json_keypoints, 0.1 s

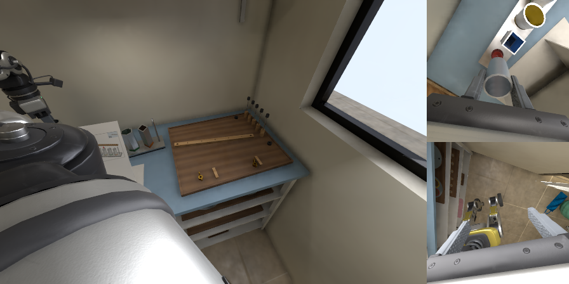R 249 -205 406, 0 0 -100, 0 -100 0, 110. L 31 761 204, 0 0 -100, -1 -100 0, 45. Base. Head 43 44. Camera 100 56 541, 53 49 -69, 68 -73 0
{"right": {"points": [248.8, -205.1, 525.8, 248.8, -140.0, 405.9, 248.8, -270.0, 405.8]}, "left": {"points": [31.3, 760.1, 324.1, 30.8, 728.2, 204.0, 31.5, 793.2, 204.3]}, "base": [0.0, 0.0, 0.000], "head": [0.751, 0.760]}

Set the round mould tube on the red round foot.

{"right": {"points": [249.0, -205.0, 525.9, 249.1, -140.0, 405.9, 249.0, -270.0, 405.9]}, "left": {"points": [28.5, 763.1, 280.2, 27.6, 737.2, 160.1, 28.6, 790.6, 160.4]}, "base": [-0.1, 0.0, 0.000]}
